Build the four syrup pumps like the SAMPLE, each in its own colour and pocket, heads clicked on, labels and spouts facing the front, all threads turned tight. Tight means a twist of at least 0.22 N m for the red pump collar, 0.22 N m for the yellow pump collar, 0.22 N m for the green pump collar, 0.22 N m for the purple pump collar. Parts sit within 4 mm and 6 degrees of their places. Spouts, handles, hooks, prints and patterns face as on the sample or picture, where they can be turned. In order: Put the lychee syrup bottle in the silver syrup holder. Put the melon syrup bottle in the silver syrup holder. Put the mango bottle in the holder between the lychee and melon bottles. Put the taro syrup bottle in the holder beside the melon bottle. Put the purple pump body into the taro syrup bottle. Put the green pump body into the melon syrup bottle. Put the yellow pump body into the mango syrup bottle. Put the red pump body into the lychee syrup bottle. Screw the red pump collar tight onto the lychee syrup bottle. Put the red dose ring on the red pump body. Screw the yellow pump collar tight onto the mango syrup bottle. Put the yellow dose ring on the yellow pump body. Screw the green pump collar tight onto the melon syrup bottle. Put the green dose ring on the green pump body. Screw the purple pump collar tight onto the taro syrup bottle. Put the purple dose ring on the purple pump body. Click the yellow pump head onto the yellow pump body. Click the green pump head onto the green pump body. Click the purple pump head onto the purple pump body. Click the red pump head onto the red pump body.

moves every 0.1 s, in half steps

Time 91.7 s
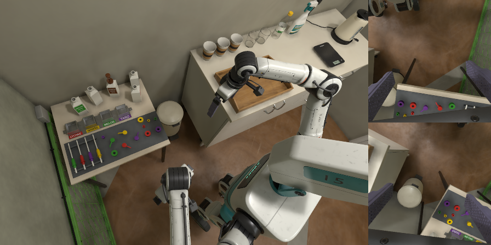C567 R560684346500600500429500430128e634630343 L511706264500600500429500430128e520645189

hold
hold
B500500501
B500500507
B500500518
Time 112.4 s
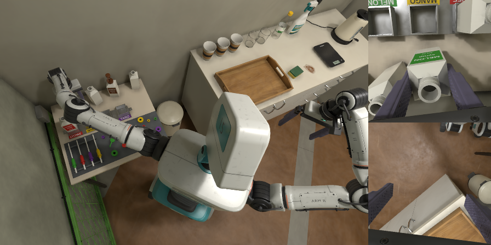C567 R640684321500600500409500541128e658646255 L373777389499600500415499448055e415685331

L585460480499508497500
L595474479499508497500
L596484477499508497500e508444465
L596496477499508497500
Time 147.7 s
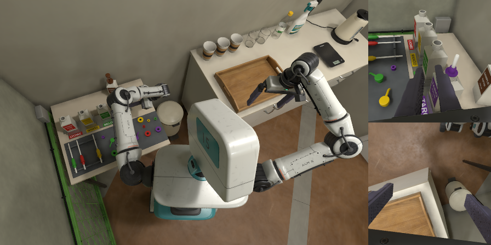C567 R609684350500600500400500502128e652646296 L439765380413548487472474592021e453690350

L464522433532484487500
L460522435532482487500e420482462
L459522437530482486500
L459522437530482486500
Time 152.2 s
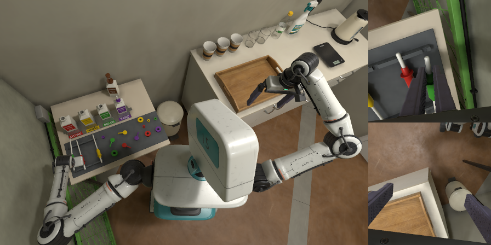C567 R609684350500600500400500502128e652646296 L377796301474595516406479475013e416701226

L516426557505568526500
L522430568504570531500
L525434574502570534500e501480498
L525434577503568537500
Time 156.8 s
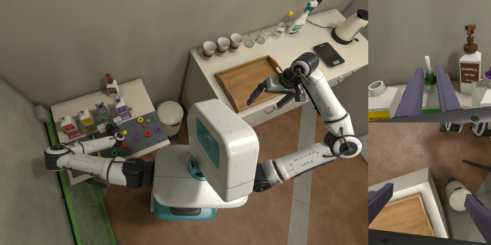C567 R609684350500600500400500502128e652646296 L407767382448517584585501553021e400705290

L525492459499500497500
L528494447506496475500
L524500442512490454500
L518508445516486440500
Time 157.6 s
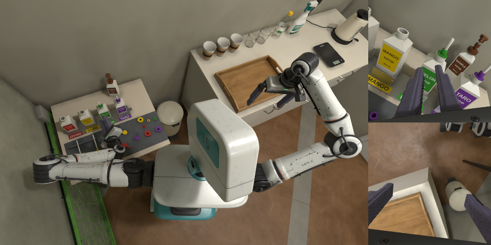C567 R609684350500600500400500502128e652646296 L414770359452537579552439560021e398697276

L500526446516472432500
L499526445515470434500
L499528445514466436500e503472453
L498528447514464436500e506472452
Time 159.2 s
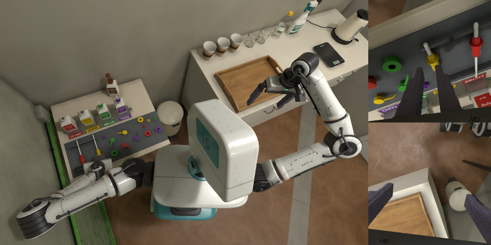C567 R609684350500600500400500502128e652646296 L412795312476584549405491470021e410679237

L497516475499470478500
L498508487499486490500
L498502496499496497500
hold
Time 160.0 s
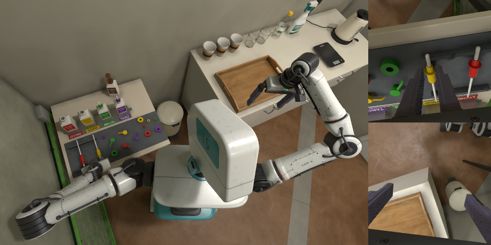C567 R609684350500600500400500502128e652646296 L411798308480588543410500457021e409677239

L492526516480500490500
L493542519480500490500
L494542517
L497534512496500500488
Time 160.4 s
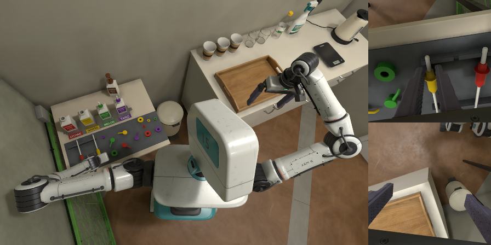C567 R609684351500600500400500502128e652646296 L409805312486594531410500457021e402678255

L497518505
hold
hold
hold
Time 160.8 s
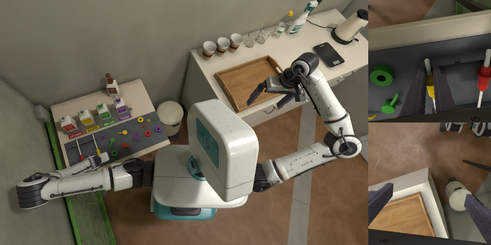C567 R609684350500600500400500502128e652646296 L409808313485594530410500457013e401680257

hold
L500496500
L499476502502506501500
L499454506503516507500
L495440511505538515500
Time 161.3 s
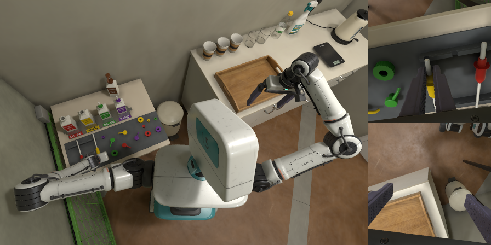C567 R609684350500600500400500502128e652646296 L409802314485593532408498462013e403676255

L491434522507558523500
L487432532507566530500
L483434539508568533500
L481438545508568536500
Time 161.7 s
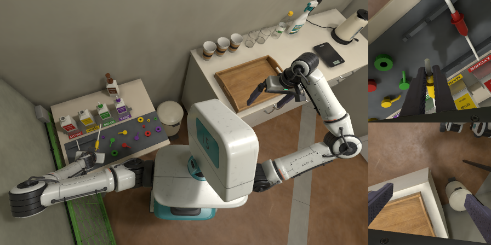C567 R609684350500600500400500502128e652646296 L406787320484588544403478509013e408664252

L479440548508566540500
L479440548507564542500
L479440548509562543500
L478440550509562546500
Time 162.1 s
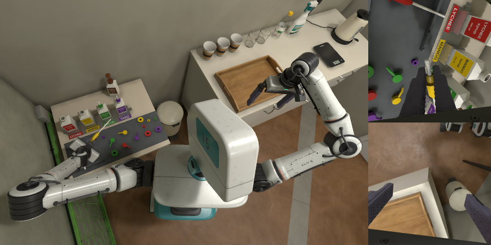C567 R609684351500600500400500502128e652646296 L401774331483580557430449550013e412658250

L478440550508560547500
L478440547506556551500
L479440548507554554500
L479438548507554554500
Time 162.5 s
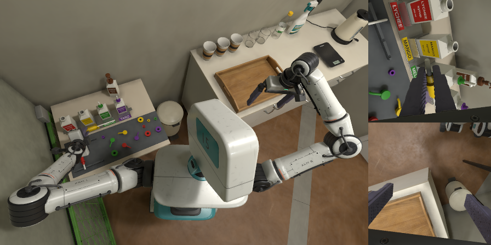C567 R609684350500600500400500502128e652646296 L397761341482570569482429568013e415656247

L479438548507552556500
L478440547508550559500
L480440547508548559500
L480440547507544561500
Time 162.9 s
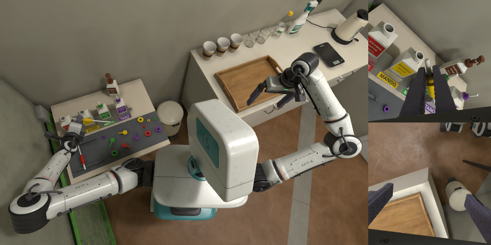C567 R609684350500600500400500502128e652646296 L392747352482558579541431560013e415658243

L479438548506542563500
L479438548507540565500
L480440547508538566500
L480442547508534566500e488512509
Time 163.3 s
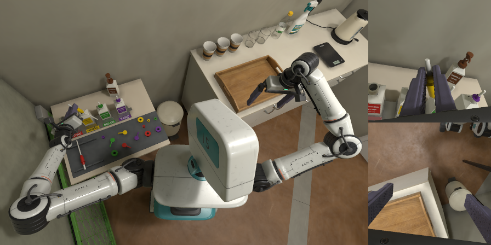C567 R609684350500600500400500502128e652646296 L387734362482545587585462537013e413662242

L480448547506530563500e487506518
L483468539503524552500e486508522
L487488529504516535500e486512519
L492496516503506518500e492506514
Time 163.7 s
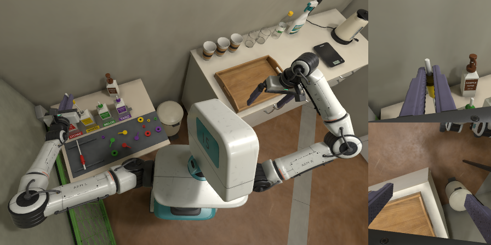C567 R609684350500600500400500502128e652646296 L384726371483535592598498519013e410664246

L498500503501502506500e499498506
Le501498503
hold
L500504500
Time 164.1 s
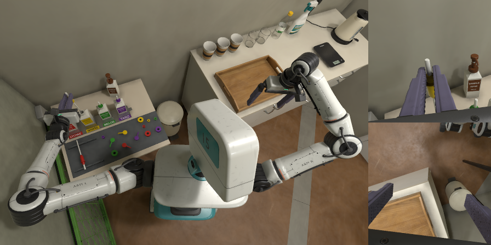C567 R609684350500600500400500502128e652646296 L383726372483534592598500518013e410664247

L499524502502498501500
L499548502504498505500
L500576500
L498594499
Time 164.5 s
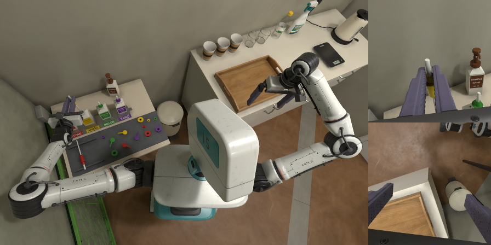C567 R609684350500600500400500502128e652646296 L383736372482532593598502519013e407666253

L498598499500500500500
L500592500
L501574498
L501556498
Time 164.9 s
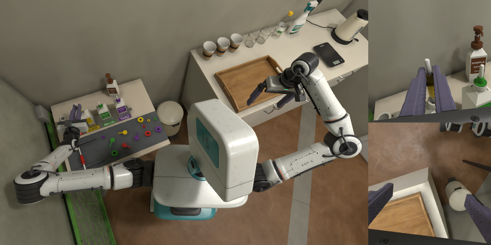C567 R609684351500600500400500502128e652646296 L383756372482532593598502518013e401676262

L498546499
L498542499
L500536500
L500528500
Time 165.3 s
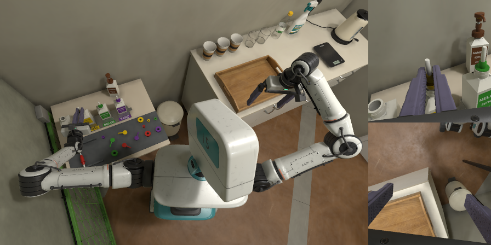C567 R609684350500600500400500502128e652646296 L383765372482532593598502519013e399682266

L500516500
hold
hold
L500500500500500500510
L500500500500500500508
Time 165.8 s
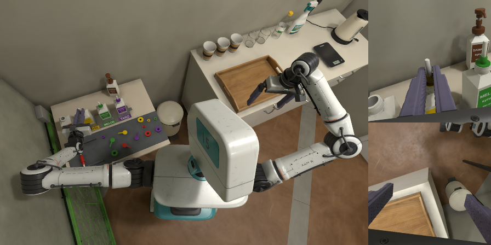C567 R609684350500600500400500502128e652646296 L383767372482532593598502519013e399683267

hold
hold
hold
hold
L500498496
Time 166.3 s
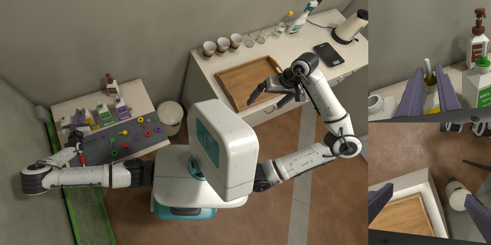C567 R609684350500600500400500502128e652646296 L383767372482532593598502519021e399683267

L504492479
L508486460e507478474
L514484459
L522480472
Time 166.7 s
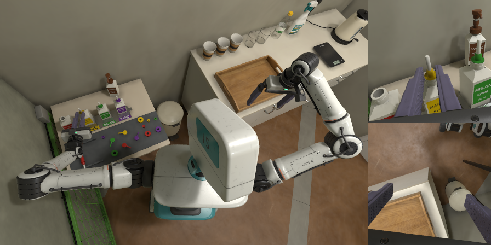C567 R609684350500600500400500502128e652646296 L385764365482532593598502519021e400679263

L545476492
L566468515
L581464529
L587462538
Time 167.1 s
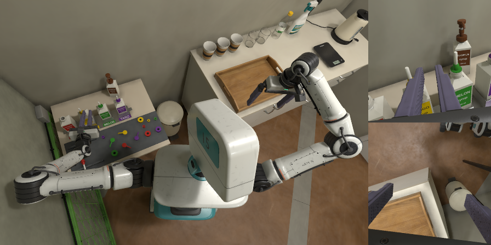C567 R609684350500600500400500502128e652646296 L398758367481532593598502519021e401675261

L588462540
L589464543
L587464545
L586464547
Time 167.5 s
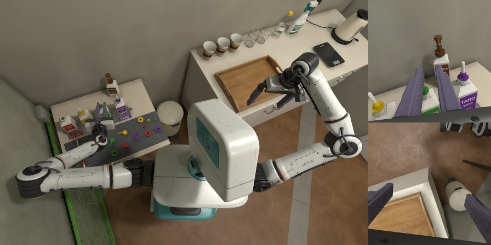C567 R609684350500600500400500502128e652646296 L418749376482532593598502519021e400679266

L585466546
L581468543
L565474536
L546482524
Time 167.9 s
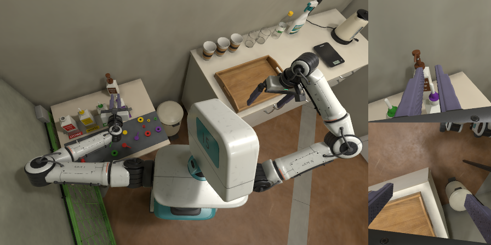C567 R609684350500600500400500502128e652646296 L435743386482532593598502519021e398690276

L523490512
hold
hold
hold
B500500501
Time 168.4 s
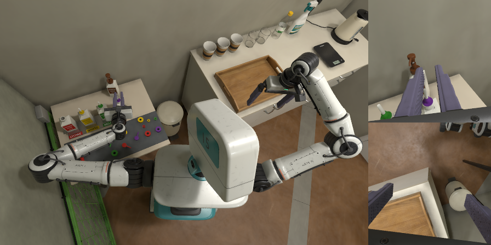C567 R609684350500600500400500502128e652646296 L438741387482532593598502519021e398693278

B503500509
L500500500 B507500525
R498500503 B512500543
L497502501 B515501555
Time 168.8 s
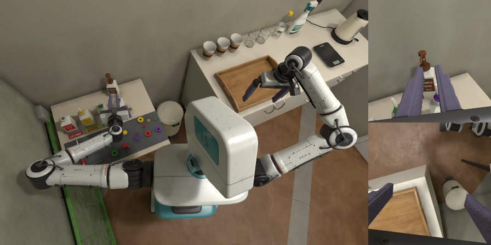C567 R603684358500600500400500495128e649646307 L429741382475532591597502526021e397693271

B517501561
R497500501 L498500499 B517501562
B516501557
B513501546
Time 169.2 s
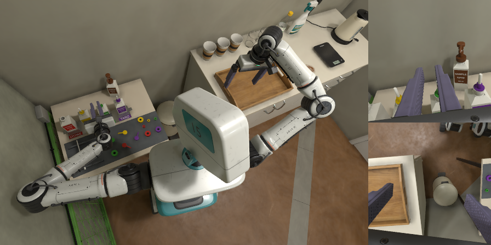C567 R582684377500600500403500476128e638646335 L408741368459532585590502543021e397692252

R501500498 B508500531
B503500514
R505500496 L504498500
hold
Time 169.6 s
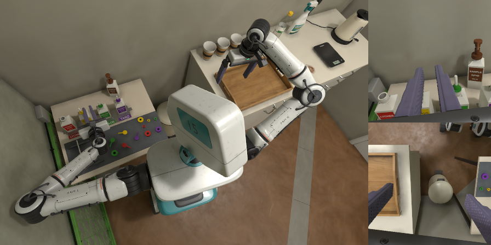C567 R576684381500600500404500470128e633646343 L402741363454532583588502548021e398693246

hold
hold
hold
L497510489503494483500
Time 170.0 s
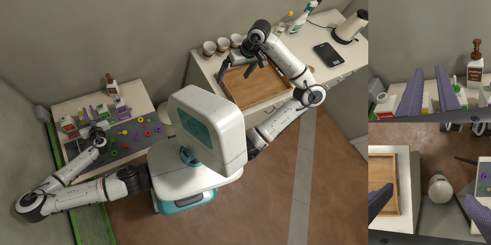C567 R576684381500600500404500471128e634646343 L402741363454532583588502548021e398693247

L494522475507488466500
L490534463510480450500
L488544455513474437500
L488546450513470433500
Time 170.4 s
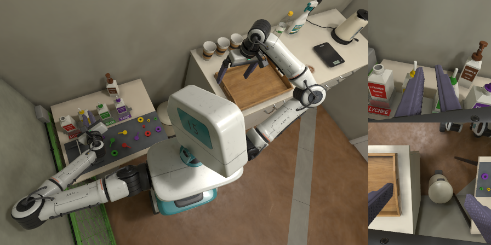C567 R576684381500600500404500471128e634646343 L400748355456542579574468559021e400687242

L489548449513466433500
L488548448513464433500
L488546448512460435500
L488546448510458435500
